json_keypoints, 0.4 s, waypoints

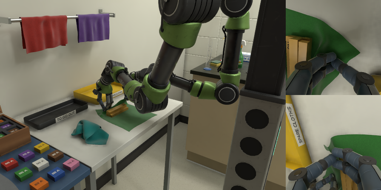R 553 -132 59, 47 0 -88, -88 9 -47, 0, tips 0 -3 142, 12 6 145, -12 4 144. L 610 -20 18, 1 0 -100, 100 3 1, 0, tips 0 5 146, 12 -4 147, -12 -3 147. Base. Camera -187 822 549, 52 -77 -37, -83 -56 2
{"right": {"points": [497.0, -132.1, 164.5, 562.1, -132.9, 63.2, 544.5, -131.2, 53.8], "thumb": [0.0, -3.4, 141.6], "index": [11.5, 5.8, 144.7], "middle": [-11.5, 3.6, 143.8]}, "left": {"points": [609.7, -19.5, 137.9, 620.4, -19.2, 18.0, 600.4, -19.8, 17.9], "thumb": [0.0, 4.8, 146.4], "index": [11.5, -3.6, 147.3], "middle": [-11.5, -3.4, 147.3]}, "base": [0.0, 0.0, 0.000]}

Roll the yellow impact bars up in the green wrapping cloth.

{"right": {"points": [497.3, -132.2, 164.4, 562.4, -133.1, 63.1, 544.8, -131.3, 53.7], "thumb": [0.0, 3.5, 138.0], "index": [11.5, -2.1, 141.2], "middle": [-11.5, -2.0, 141.2]}, "left": {"points": [609.5, -19.5, 135.7, 619.8, -19.1, 15.7, 599.8, -19.8, 15.7], "thumb": [0.0, -22.2, 128.4], "index": [11.5, 18.4, 134.3], "middle": [-11.5, 18.6, 134.3]}, "base": [0.0, 0.2, 0.000]}
